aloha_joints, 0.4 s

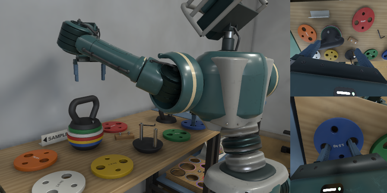R joints 90 60 -109 115 -98 74 -164, 397 -263 25, -1 0 -100, -64 77 0, 55. L joints 125 47 -111 80 -68 99 -149, 505 305 298, 0 0 -100, 0 -100 0, 110. Torso joints 334. Base. Camera -423 622 412, 82 -54 -20, -55 -84 3
[2.179, 0.812, -1.944, 1.397, -1.184, 1.725, -2.603, 1.00, 1.573, 1.051, -1.895, 2.009, -1.709, 1.284, -2.860, 0.50, 0.334, 0.000, 0.000, 0.000]

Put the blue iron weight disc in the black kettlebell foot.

[2.180, 0.816, -1.944, 1.402, -1.185, 1.724, -2.602, 1.00, 1.675, 0.939, -1.832, 2.123, -1.611, 1.385, -2.531, 0.41, 0.335, 0.000, 0.000, 0.000]
